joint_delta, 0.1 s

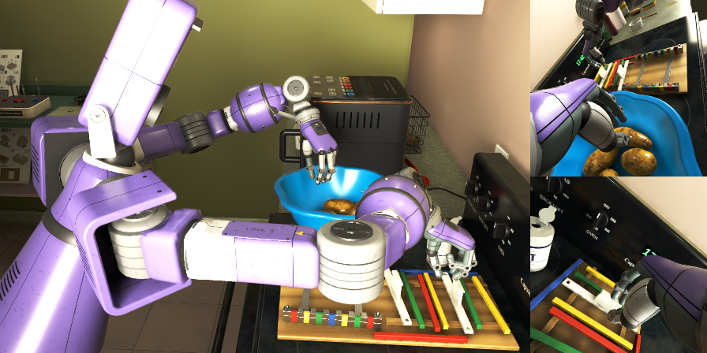R joints 120 52 -98 88 55 -74 76, 630 -334 96, 4 -3 -100, 83 -56 5, 16, tips 15 31 124, 24 62 125, 6 62 125, -10 40 66. L joints 107 21 -55 61 96 -90 -48, 591 53 171, 0 0 -100, -4 100 0, 17, tips 15 -31 125, 24 -63 126, 6 -63 126, -10 -40 66. Torso joints 439. Base. Camera -136 -852 693, 49 77 -41, 84 -54 0

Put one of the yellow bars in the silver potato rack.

R475462512349520582398499t500500500i500500500m500499500r500500500 L500500500499500500499501t500500500i500500500m500500500r500500500 B500500500
